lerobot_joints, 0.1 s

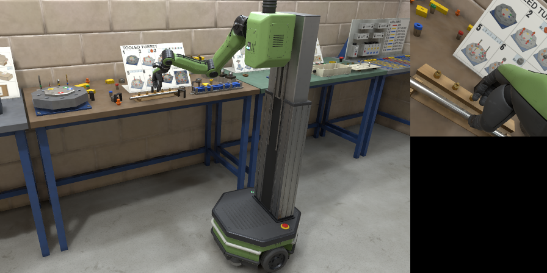R joints 12 39 102 -106 75, 458 -470 928, 0 -4 -100, 16 -99 4, 25, tips 15 27 124, 24 67 125, 7 67 125, -10 41 66. Torso joints 749. Base. Camera 943 1391 1472, -36 -84 -41, -92 38 3
{"j1.pos": 11.7, "j2.pos": 38.6, "j3.pos": 102.1, "j4.pos": -105.6, "j5.pos": 75.3, "grip.pos": 26, "thumb_x.pos": 14.7, "thumb_y.pos": 26.7, "thumb_z.pos": 124.4, "index_x.pos": 24.2, "index_y.pos": 66.8, "index_z.pos": 124.9, "middle_x.pos": 6.5, "middle_y.pos": 66.9, "middle_z.pos": 125.1, "ring_x.pos": -10.1, "ring_y.pos": 40.5, "ring_z.pos": 66.0, "t1.pos": 748.8, "forward.pos": 0.0, "left.pos": 0.0, "turn_left.pos": 0.0}

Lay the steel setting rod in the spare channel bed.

{"j1.pos": 10.6, "j2.pos": 37.4, "j3.pos": 99.3, "j4.pos": -101.8, "j5.pos": 76.3, "grip.pos": 22, "thumb_x.pos": 14.7, "thumb_y.pos": 29.7, "thumb_z.pos": 124.4, "index_x.pos": 24.2, "index_y.pos": 63.8, "index_z.pos": 124.9, "middle_x.pos": 6.5, "middle_y.pos": 63.9, "middle_z.pos": 125.1, "ring_x.pos": -10.0, "ring_y.pos": 40.1, "ring_z.pos": 65.7, "t1.pos": 748.9, "forward.pos": 0.0, "left.pos": 0.0, "turn_left.pos": 0.0}
